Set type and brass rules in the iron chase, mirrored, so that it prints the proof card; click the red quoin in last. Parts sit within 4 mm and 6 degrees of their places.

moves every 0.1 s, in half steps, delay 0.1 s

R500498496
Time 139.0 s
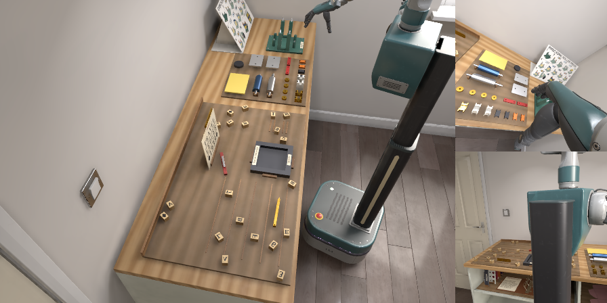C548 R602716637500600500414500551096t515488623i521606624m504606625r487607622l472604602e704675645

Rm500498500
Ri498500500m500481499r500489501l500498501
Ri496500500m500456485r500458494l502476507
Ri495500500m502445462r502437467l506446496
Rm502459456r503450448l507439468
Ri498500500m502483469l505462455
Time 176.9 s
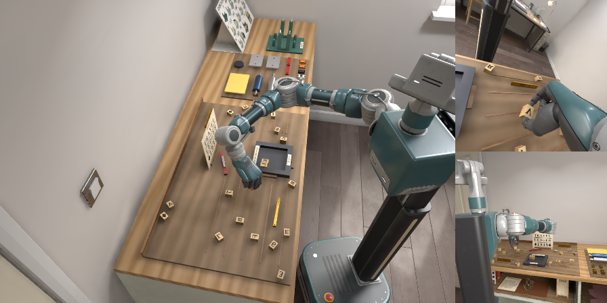C548 R517766452499600498576500435014t515526624i515565626m507545567r490541559l479541554e555716521

R546504618502456500500
R548506618502458498500e545482554
R547508614502458498500e546480550
R545510608500460498500
R541516598500464498500
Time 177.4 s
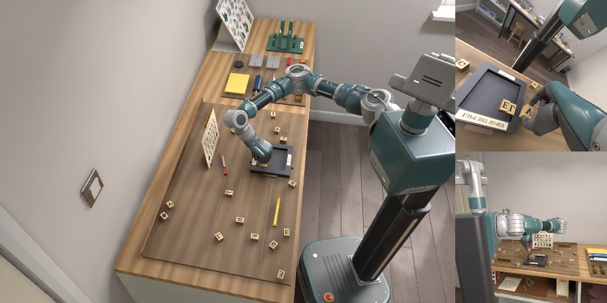C548 R530768484499600498595500469014t515526624i515565626m507545567r490541559l479541554e568712536

R531524570502474498500
R518530541502484500500
R507520514
hold
R502500498
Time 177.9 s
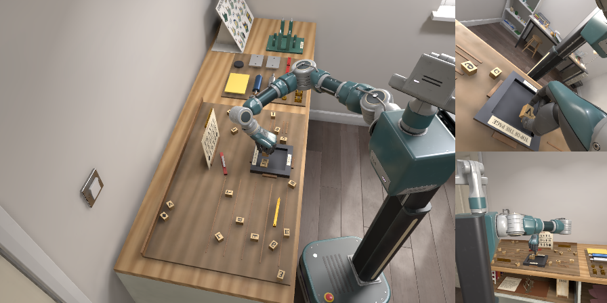C548 R533773492500600499598500479014t515526624i515565626m507545567r490541559l479541554e573712539

hold
hold
R502498498
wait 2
R504504496
R506510494500498502500
R506518496
R504524498500500502500
R502528498
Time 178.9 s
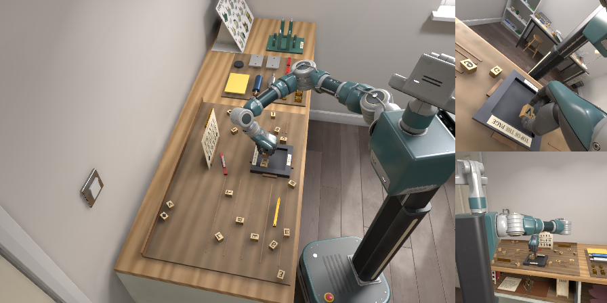C548 R533776492499600499598501480014t515526624i515565626m507545567r490541559l479541554e573714539

R502528498
R500518496
R500508494
R502502494
R502500494t500505499i501495499
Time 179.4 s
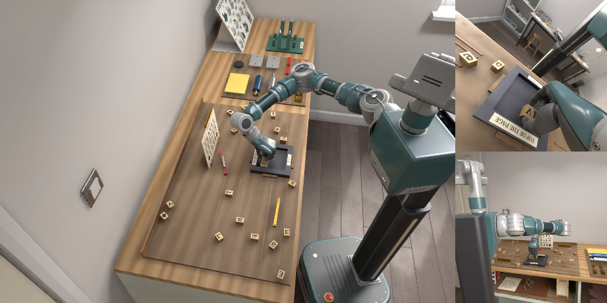C548 R533781491499600499598501479014t515526624i515565626m507545567r490541559l479541554e572715538

R502500496t500502500i500498500
Rt500499500i500501500
Rt500499500i500501500
Rt500498500i500502500
Rt500497500i500502500
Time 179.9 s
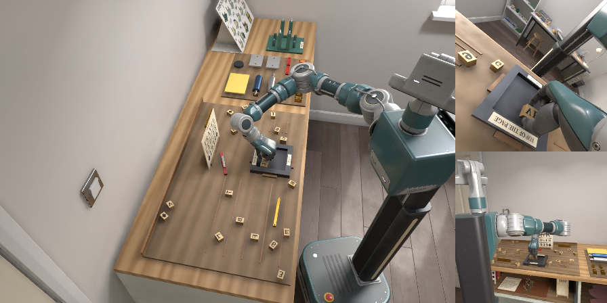C548 R533781491499600499598501479016t515525624i515567626m507545567r490541559l479541554e572715538

Rt500496500i500504500
Rt500498500i500504500m500500502r500500502l500500502
Rm500498504l500500503
Ri500501499m499499505l500500503
Rm499500505r500500502
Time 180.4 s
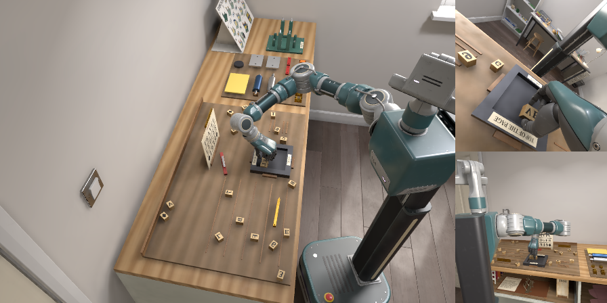C548 R533781491499600499598501479021t515522624i515572626m507543570r490541561l478540556e572715538

Rm500500502l500500502
Rm500500502r500500502
Rr500500502
Rl500499501
R502496498r500500502
R502488498
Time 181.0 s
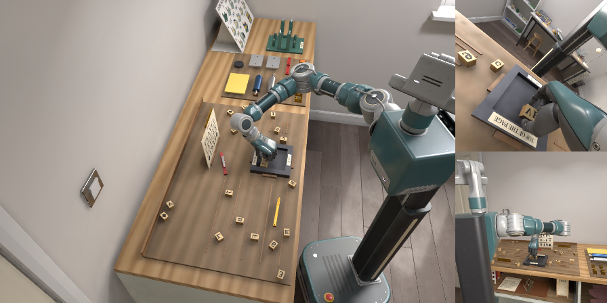C548 R533781491499600499598501479021t515522624i515572625m506543574r490541564l478540559e572715538

R502478498500502500500l501500501
R494464492502512502500r500499501l501500501
R481454485504526506500t500499500i500501500
R461458472510548510500e488484495
R448472463514566511500e484488491
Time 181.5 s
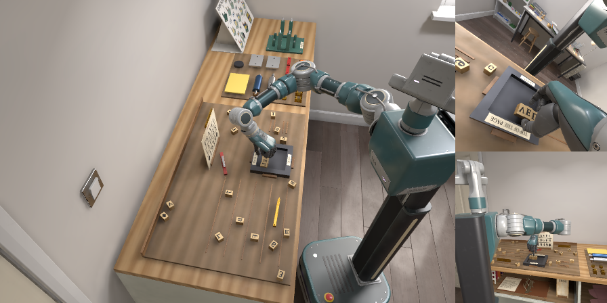C548 R529772489495600502592506462022t515521624i515573625m506543574r490540566l479539560e572713539

R438484457518578509500t500499500e479496485
R434488455518580507500e477502481
R434490457516580505500e473504477
R434492457516580503500e469502473
R432494457514580499500e465500468
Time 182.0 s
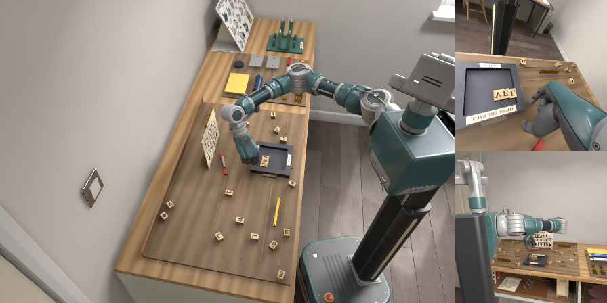C548 R510769478501598522540520410023t515521624i515573625m506543574r490540566l479539560e564712533

R432494457512580497500e466500466
R432496459510580494500e466500464
R432496461506580492500
R430498463504580492500
R430498463502580492500
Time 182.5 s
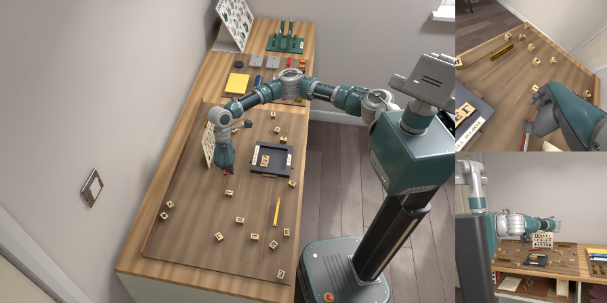C548 R492768467524595519474525407023t515521624i515573625m506543574r490540566l479539560e556712523

R432500463498582492500
R434500465496582494500e481502471
R436502465494582496500e483496475
R436502465492582498500
R436502465490584502500
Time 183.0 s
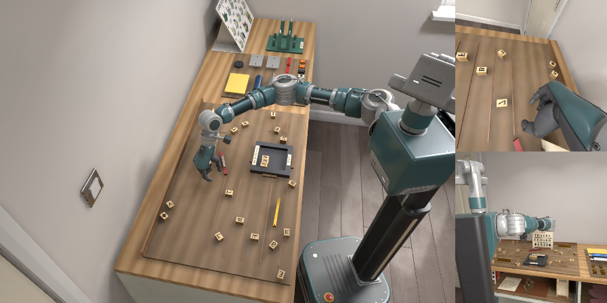C548 R475768457534594492419524447023t515521624i515573625m506543574r490540566l479539560e550712516

R438502465490584504500
R440504465490584508500
R442506465492584510500
R444508463493584512500e482498465
R444508461493586514500e474498451
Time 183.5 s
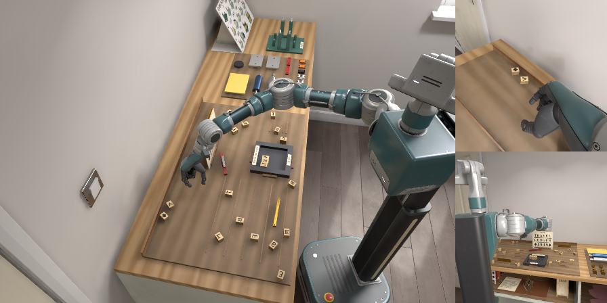C548 R459769449514593467402517507023t515521624i515573625m506543574r490540566l479539560e547713509

R444510459497586518500
R444512459499586518500
R446516459503582518500
R452520462505574516500
R465522470507558514500
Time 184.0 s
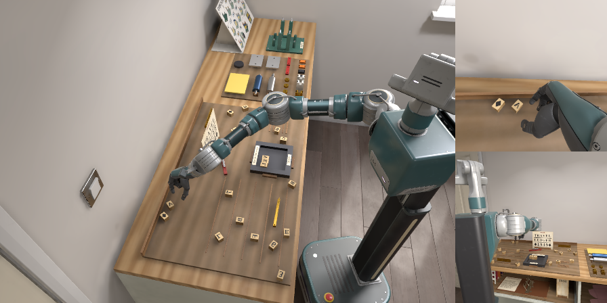C548 R443773439476592469429505571023t515521624i515573625m506543574r490540566l479539560e539715486

R479522481506540510500
R492514494504522506500
R500506498
R504500500
hold
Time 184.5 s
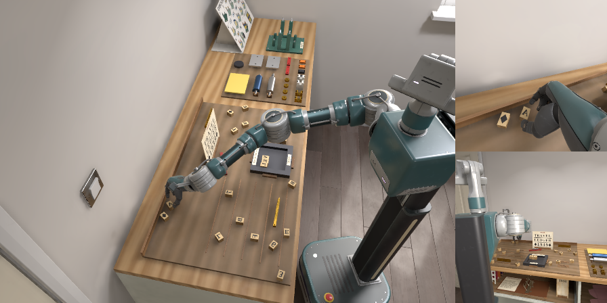C548 R439776437466591477444500583023t515521624i515573625m506543574r490540566l479539560e538718474

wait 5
R504498498
hold
hold
R504498500
hold
R502506500
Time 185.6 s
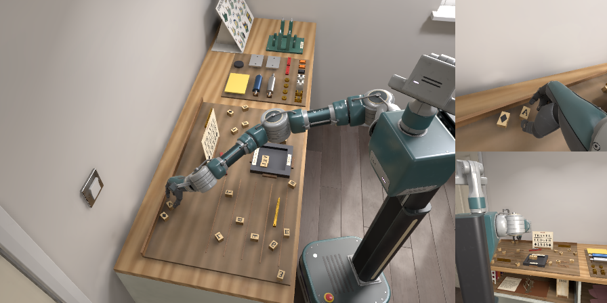C548 R439776437466591477444500583023t515521624i515573625m506543574r490540566l479539560e538718474

R500514500
R500520500
R502520498t500503500i500498500
R504514498t500505500i500493500
Rt500505500
